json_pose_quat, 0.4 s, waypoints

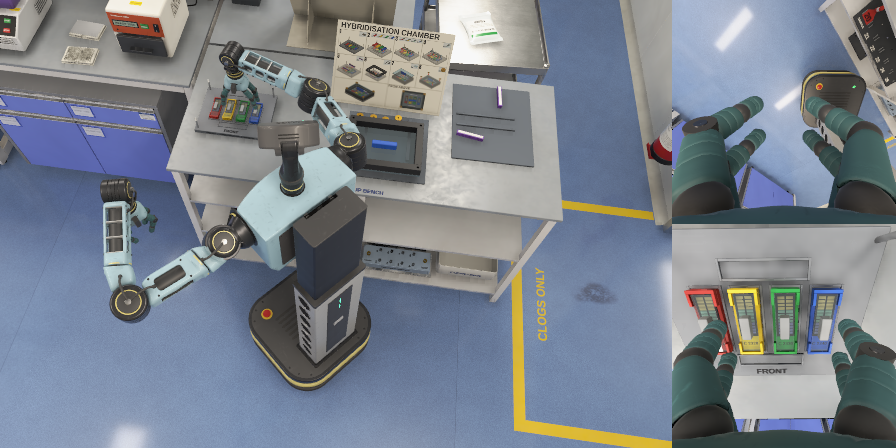R 611 -197 87, 0 0 -100, -76 -65 0, 103, tips 19 -61 133, 19 59 133, -19 59 133, -19 -59 134. L 339 370 161, 0 0 -100, 0 -100 0, 38, tips 19 27 131, 19 -27 131, -19 -27 131, -19 27 131. Base. Camera -620 486 1660, 35 -34 -88, -66 -75 3
{"right": {"position": [0.611, -0.197, 0.087], "rotation": [0.001, 0.909, -0.418, -0.001], "gripper": 0.103, "thumb": [0.019, -0.061, 0.133], "index": [0.019, 0.059, 0.133], "middle": [-0.019, 0.059, 0.133], "ring": [-0.019, -0.059, 0.134]}, "left": {"position": [0.339, 0.370, 0.161], "rotation": [0.000, 1.000, 0.000, -0.001], "gripper": 0.038, "thumb": [0.019, 0.027, 0.131], "index": [0.019, -0.027, 0.131], "middle": [-0.019, -0.027, 0.131], "ring": [-0.019, 0.027, 0.131]}, "base": [0.000, 0.000, 0.000]}

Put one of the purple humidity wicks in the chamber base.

{"right": {"gripper": 0.108, "thumb": [0.019, -0.060, 0.131], "index": [0.019, 0.060, 0.131], "middle": [-0.019, 0.060, 0.131], "ring": [-0.019, -0.061, 0.131]}, "left": {"position": [0.338, 0.370, 0.161], "rotation": [-0.001, 1.000, 0.000, 0.000], "gripper": 0.037, "ring": [-0.019, 0.028, 0.131]}}
